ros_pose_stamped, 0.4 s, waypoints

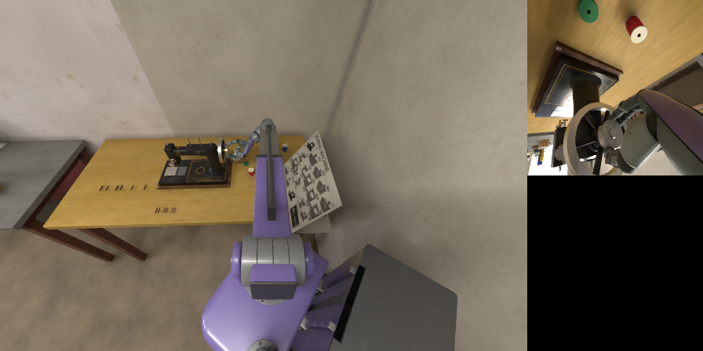R 542 -357 989, 76 65 5, -38 50 -78, 37, tips 8 20 121, 26 71 123, 7 74 123, -8 28 64, -17 31 57. Base. Head -55 52. Camera -1 107 1669, 35 -50 -79, -82 -58 0
pose: {position: {x: 0.5418, y: -0.3574, z: 0.9886}, orientation: {x: -0.494, y: 0.479, z: -0.067, w: 0.722}}
gripper: {position: 0.0372}
thumb: {thumb_x: 0.0082, thumb_y: 0.0205, thumb_z: 0.1211}
index: {index_x: 0.0256, index_y: 0.0715, index_z: 0.1232}
middle: {middle_x: 0.0069, middle_y: 0.0740, middle_z: 0.1234}
ring: {ring_x: -0.0078, ring_y: 0.0284, ring_z: 0.0644}
little: {little_x: -0.0168, little_y: 0.0306, little_z: 0.0565}
base: {forward: 0.0000, left: 0.0000, turn_left: 0.000}
head: {pan: -0.958, tilt: 0.908}

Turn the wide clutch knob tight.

pose: {position: {x: 0.5417, y: -0.3574, z: 0.9897}, orientation: {x: -0.487, y: 0.484, z: -0.057, w: 0.725}}
gripper: {position: 0.0244}
thumb: {thumb_x: 0.0089, thumb_y: 0.0201, thumb_z: 0.1214}
index: {index_x: 0.0255, index_y: 0.0711, index_z: 0.1234}
middle: {middle_x: 0.0077, middle_y: 0.0738, middle_z: 0.1233}
ring: {ring_x: -0.0077, ring_y: 0.0283, ring_z: 0.0653}
little: {little_x: -0.0166, little_y: 0.0308, little_z: 0.0578}
base: {forward: 0.0000, left: -0.0001, turn_left: 0.000}
